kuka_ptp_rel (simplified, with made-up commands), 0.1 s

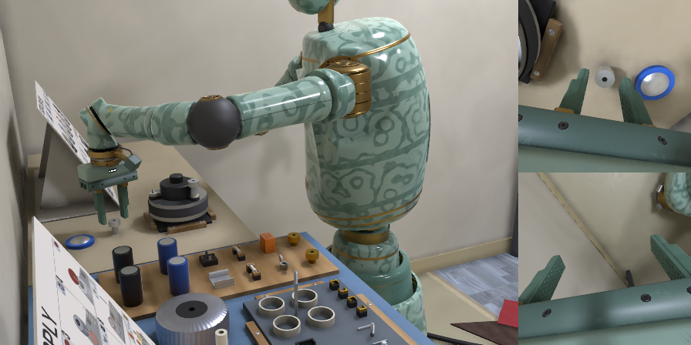R joints 57 22 123 126 83 131 -22, 35 -523 752, -2 -1 -100, 0 100 -1, 110. L joints 99 41 -93 79 120 -102 20, 595 267 863, 0 0 -100, 77 64 0, 40. Torso joints 236. Base. Camera 269 1375 1328, 1 -95 -32, -100 0 -3

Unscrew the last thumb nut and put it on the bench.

R: PTP_REL {A1 -0.09, A2 -0.11, A3 0.02, A4 -0.05, A5 0.13, A6 -0.04, A7 0.15}
L: PTP_REL {A1 1.36, A2 0.36, A3 0.39, A4 0.90, A5 1.73, A6 -1.96, A7 -8.49}
